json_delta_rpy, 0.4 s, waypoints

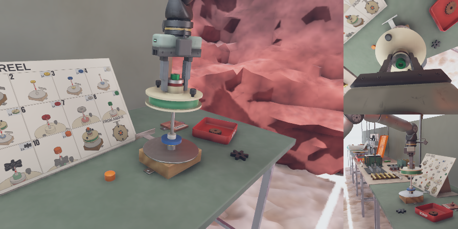R 621 15 219, 0 0 -100, -37 -93 0, 45. Camera 243 425 333, 64 -69 -32, -72 -69 6

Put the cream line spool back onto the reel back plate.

{"arm": {"position": {"x": 0.0, "y": -0.1, "z": -15.5}, "grip": 0.32}}
